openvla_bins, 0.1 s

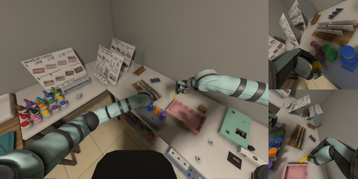R 266 15 556, 0 68 73, -18 -72 67, 0, tips 13 31 104, 14 44 106, 5 37 54. L 35 115 670, 7 74 67, 41 59 -70, 28, tips 12 -18 105, 20 -59 105, 5 -59 106. Base. Head 0 45. Camera 672, 0 -68 -74

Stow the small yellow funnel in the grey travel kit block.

128 128 128 128 128 128 0 128 128 128 128 128 128 128 128 128 127 130 129 128 128 128 42 128 128 128 128 128 128 128 128 128 128 128 128 128 128
